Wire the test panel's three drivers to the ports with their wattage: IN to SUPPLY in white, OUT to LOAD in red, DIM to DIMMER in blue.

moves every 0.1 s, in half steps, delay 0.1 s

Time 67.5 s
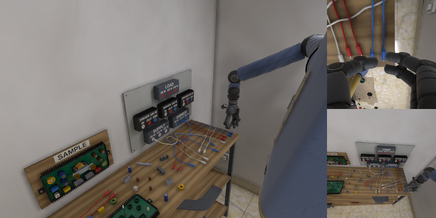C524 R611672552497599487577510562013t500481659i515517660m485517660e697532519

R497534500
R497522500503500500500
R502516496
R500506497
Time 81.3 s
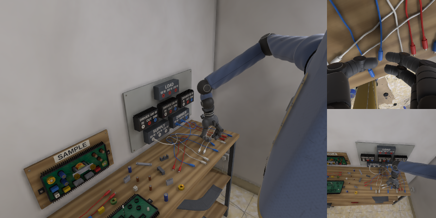C524 R571675521514599497591488540014t500481658i515517660m485517660e648531534

R497530500
R499518499
hold
R503500497
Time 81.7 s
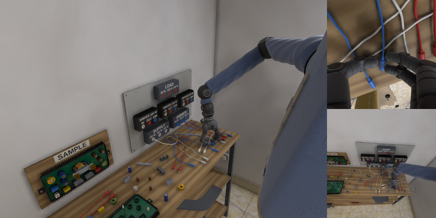C524 R571681521513599497591489539014t500481658i515517660m485517660e647533534

Rt500501501
hold
hold
hold
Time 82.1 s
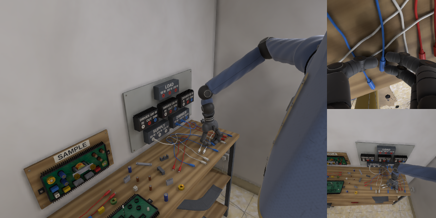C524 R571681521513599497591489539013t500481659i515517660m485517660e647533534

hold
hold
Rt500505500i500494500m500495501
hold
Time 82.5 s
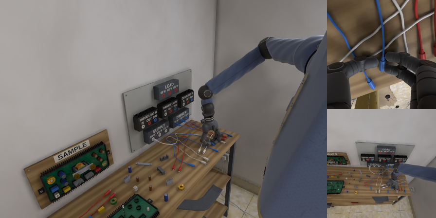C524 R571681521513599497591489539013t500482659i515517660m485517660e647533534

Rt500505500m500499500
Rt500504500i500494500
Rt500499499i500494499m500502499
Rt500502498i500497498m500495499
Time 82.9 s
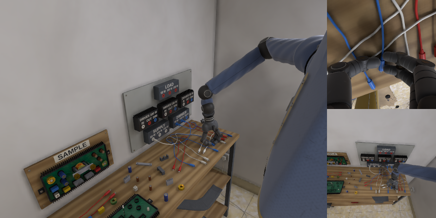C524 R571681521513599497591489539004t500486659i515511661m485515660e647533534

R500494497i500498498
R499482499
R497468500500504500500t500504498m500496498
R497452503500512500500i500497498m500496498
